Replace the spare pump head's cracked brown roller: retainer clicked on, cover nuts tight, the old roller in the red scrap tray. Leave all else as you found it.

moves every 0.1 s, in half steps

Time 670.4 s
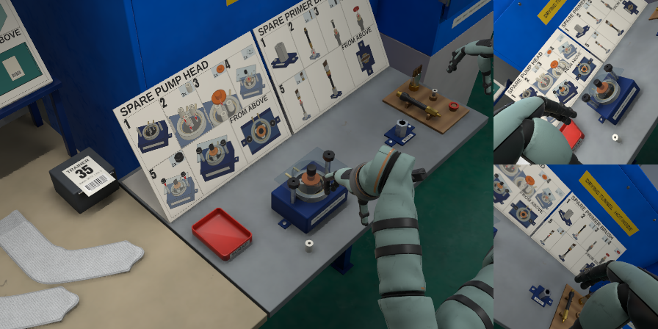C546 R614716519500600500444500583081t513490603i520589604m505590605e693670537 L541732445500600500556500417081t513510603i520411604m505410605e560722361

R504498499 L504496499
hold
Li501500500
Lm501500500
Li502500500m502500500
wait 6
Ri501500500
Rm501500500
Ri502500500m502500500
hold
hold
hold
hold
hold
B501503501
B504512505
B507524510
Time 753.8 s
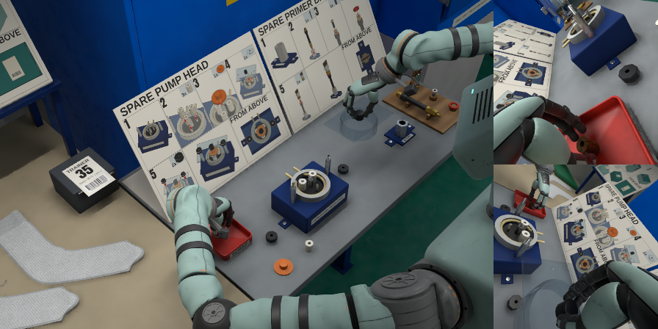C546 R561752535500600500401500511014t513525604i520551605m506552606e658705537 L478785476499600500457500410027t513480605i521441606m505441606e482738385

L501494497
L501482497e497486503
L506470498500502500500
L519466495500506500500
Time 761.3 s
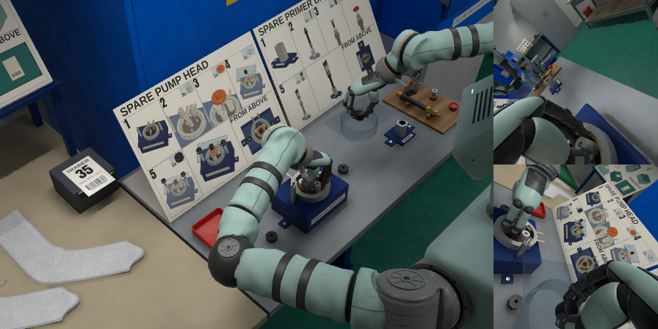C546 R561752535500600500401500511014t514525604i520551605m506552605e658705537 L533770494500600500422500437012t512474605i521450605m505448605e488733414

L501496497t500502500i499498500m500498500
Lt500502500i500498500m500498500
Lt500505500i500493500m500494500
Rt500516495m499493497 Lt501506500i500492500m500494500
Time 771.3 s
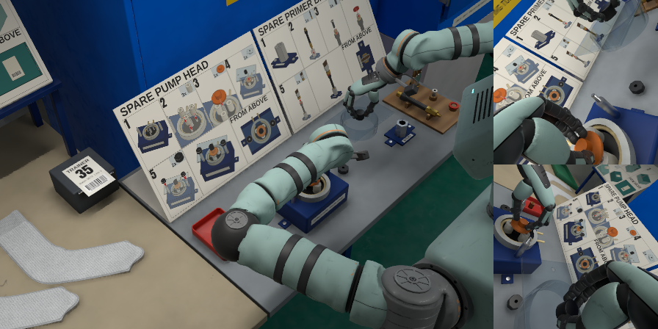C546 R561752535500600500401500511014t512525604i520551605m505552605e658704537 L531766499500600500533500406016t512476604i520448605m505445605e490721419

hold
L499494496i500497500m501499500
L500482496t501504500i500495500m501496500
L500470494500502500500
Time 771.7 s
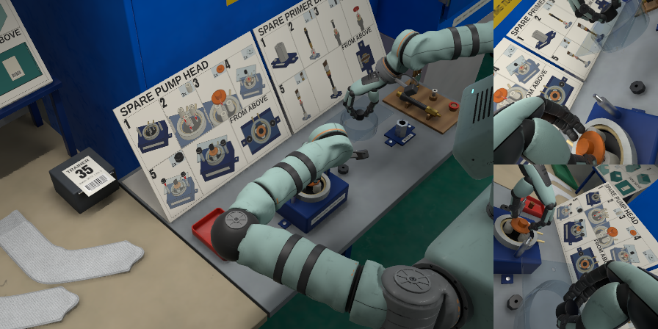C546 R561752535500600500401500511014t512525604i520551605m505552605e658704537 L530764498500600500533500406028t512481604i520441605m505440605e490720419

L490464485500506500500
R499496496 L477464473500512500500
R490490487 L461472455500516500500t500501500
R481482473 L450480442499520498500
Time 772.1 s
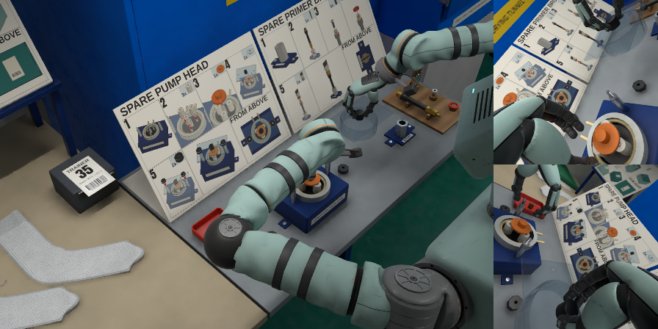C546 R561752535500600500401500511014t512525604i520551605m505552605e657704537 L527758494499600500527500404033t513484604i520438605m506437605e486717410

R471472460 L442488434499522498500
R463468450 L442500433500522500500
R455470438 L450530444500520500500
R447474430 L463558459500520500500
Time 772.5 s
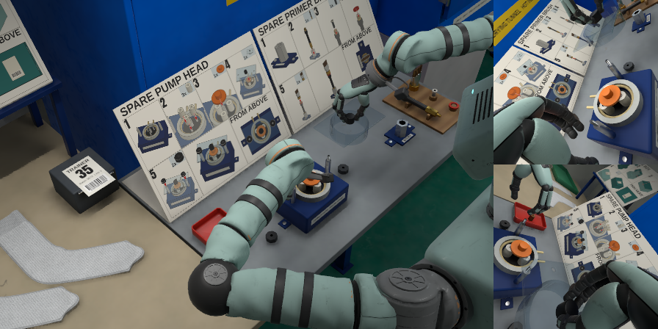C546 R553747526500600500401500511014t512525604i520551605m505552605e647701538 L515758481500600500510500401034t513484604i520438605m506437605e481720390

R439484425 L472566468498520501500
R435492422 L479564474498518501500
R438494423 L484554481500516500500
R443496430 L487544484500512500500
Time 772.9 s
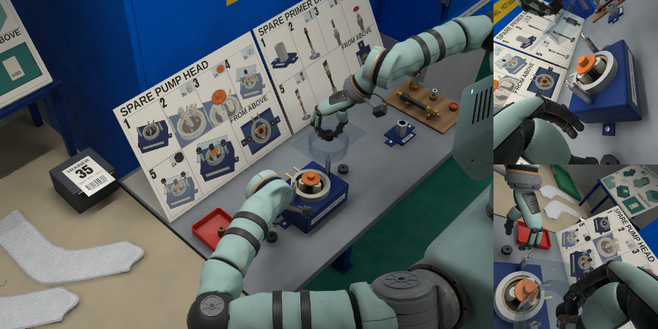C546 R538744507501600500401501511014t512525604i520551605m505552605e628698536 L508774474500600500494500400034t513484604i520438605m506437605e481729381

R457510446 L492530486500508500500
R472524461 L496520491500506500500
R488534481e471516496 L500510496
R498540494e490516502
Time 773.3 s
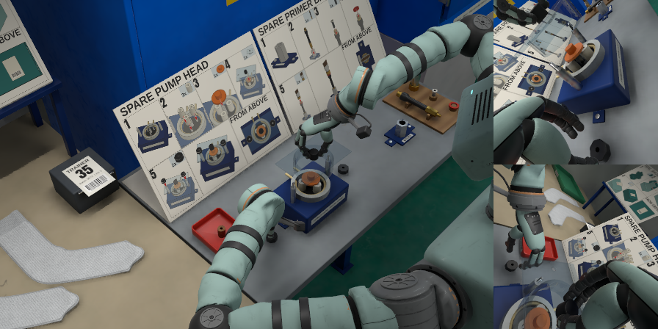C546 R530749498501600500401501511014t512525604i520551605m505552605e617699534 L506779472500600500489500401034t513484604i520438605m506437605e482732378

R502532499e496522506
R504518500e498520505
R504508500e499510503
Re497500499
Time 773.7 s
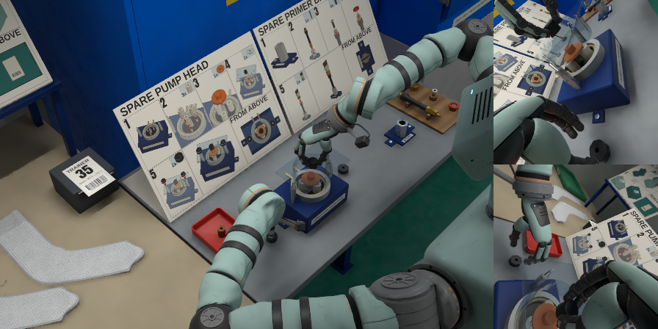C546 R530755498500600500401500511014t512525604i520551605m505552605e617702534 L506780472500600500490500401034t513484604i520438605m506437605e482732378

hold
hold
hold
hold
R504496500 L504496500
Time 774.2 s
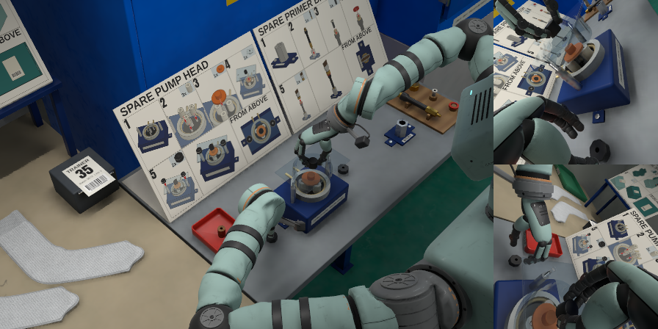C546 R530755498500600500401500511014t512525604i520551605m505552605e617701534 L506779472500600500490500401034t513484604i520438605m506437605e482732379

L505496502
hold
hold
hold
R500498500501496502500
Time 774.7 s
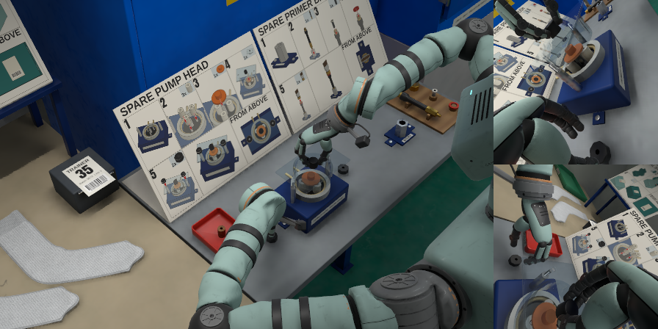C546 R530755498500600500401500511014t512525604i520551605m505552605e617701534 L507779472500600500490500401034t513484604i520438605m506437605e481732379

R498502501501494502500
R500504500
R502504499
R504506499
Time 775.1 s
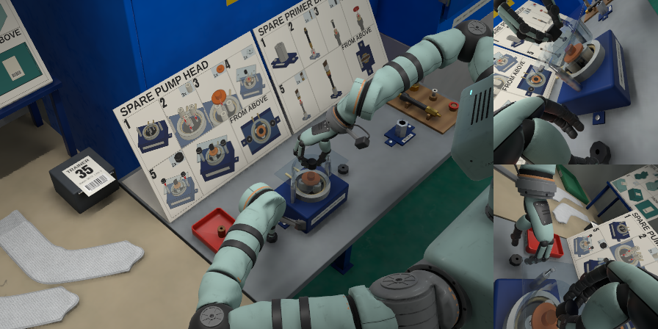C546 R530756499499600500400499508014t512525604i520551605m505552605e617703535 L507779472500600500490500401034t513484604i520438605m506437605e481732379

R503508497
R502506499
R502502499
R502500499
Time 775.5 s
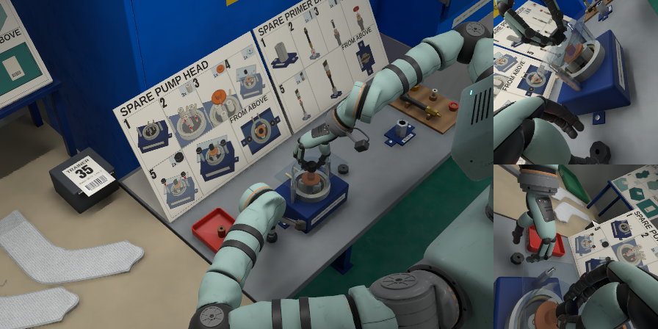C546 R529758498499600500400499508014t512525604i520551605m505552605e616704535 L507779472500600500490500401034t513484604i520438605m506437605e481732379

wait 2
R504496499
R504498499
R504502499
R502508499t501513497i499493498m500495499
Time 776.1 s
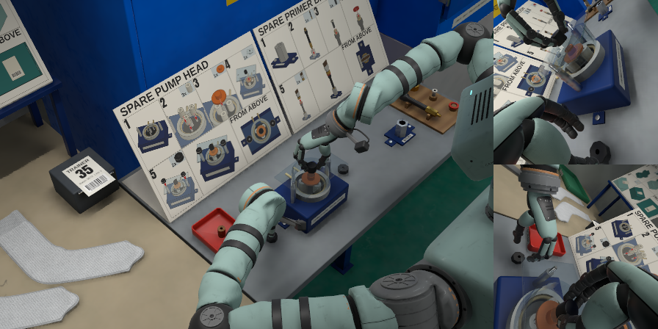C546 R530759498499600500400499508014t512525604i520551605m505552605e616705535 L507779472500600500490500401034t513484604i520438605m506437605e481732379

R502508499t500504499i500498499m500498499
R502506499t500499500i500501500m500500499
Rt500499500m500501500
R504498499t500498500i500502500m500502500
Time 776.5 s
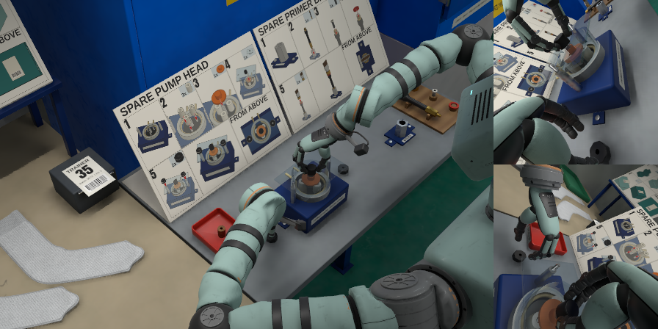C546 R530761498499600500400499508018t512523604i520553605m505554606e616706535 L507779472500600500490500401034t513484604i520438605m506437605e481732379

Rt500498500i500502500m500503500
Rt500495500i500507500m500507500
Ri500507500
R502496499
hold
